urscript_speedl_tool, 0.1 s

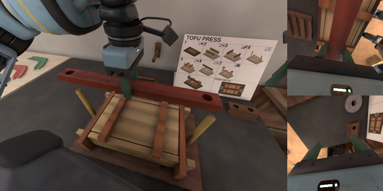R 392 195 199, -1 100 -1, 30 1 96, 95. L -36 187 211, -1 100 -1, -25 -1 -97, 42. Base. Head 22 46. Camera 418, 0 72 69, 100 0 0

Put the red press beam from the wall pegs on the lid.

speedl(in_tool([0.000, 0.000, 0.000, 0.00, 0.00, 0.00]), a=5) # right
rq_move(36) # right
speedl(in_tool([0.043, 0.033, 0.014, 0.00, 0.00, 0.00]), a=5) # left
rq_move(181) # left
set_base([0.000, 0.000, 0.00])
set_head([0.00, 0.00])
